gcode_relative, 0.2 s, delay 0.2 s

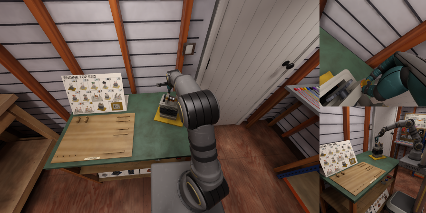R 596 53 224, 0 0 -100, 99 -15 0, 1, tips 12 29 104, 14 48 106, 6 37 57. Base. Camera 17 154 745, 65 -4 -76, -6 -100 0

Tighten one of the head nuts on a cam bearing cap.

G91 G1 X-0.1 Y0.4 Z0.0 A0.1 B-0.1 C-7.2 S0.0
M100 (thumb) 1.2 0.3 -0.3
M100 (middle) 0.0 0.1 -1.5
